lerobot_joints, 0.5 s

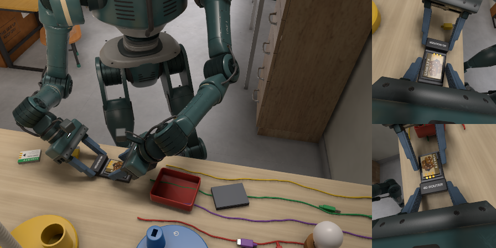R joints -5 15 15 119 55 -94 127, 392 -229 20, 36 57 -74, 84 -54 0, 59. L joints 52 -8 -55 53 -99 81 -77, 430 -172 28, -38 -61 -70, -85 53 -1, 56. Torso joints 356. Base. Camera 956 -160 676, -68 23 -70, 31 95 1
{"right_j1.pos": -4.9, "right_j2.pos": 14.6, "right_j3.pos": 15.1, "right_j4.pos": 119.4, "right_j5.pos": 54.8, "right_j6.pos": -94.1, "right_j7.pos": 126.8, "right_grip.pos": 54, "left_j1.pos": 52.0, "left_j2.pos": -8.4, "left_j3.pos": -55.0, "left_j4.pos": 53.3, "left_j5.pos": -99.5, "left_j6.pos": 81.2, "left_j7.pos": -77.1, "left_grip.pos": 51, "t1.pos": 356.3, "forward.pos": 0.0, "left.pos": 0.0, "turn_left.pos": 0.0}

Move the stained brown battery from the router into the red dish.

{"right_j1.pos": -4.9, "right_j2.pos": 14.5, "right_j3.pos": 15.1, "right_j4.pos": 119.2, "right_j5.pos": 54.8, "right_j6.pos": -94.1, "right_j7.pos": 126.8, "right_grip.pos": 41, "left_j1.pos": 52.1, "left_j2.pos": -8.6, "left_j3.pos": -55.1, "left_j4.pos": 52.8, "left_j5.pos": -99.3, "left_j6.pos": 81.5, "left_j7.pos": -77.6, "left_grip.pos": 23, "t1.pos": 356.2, "forward.pos": 0.0, "left.pos": 0.0, "turn_left.pos": 0.0}
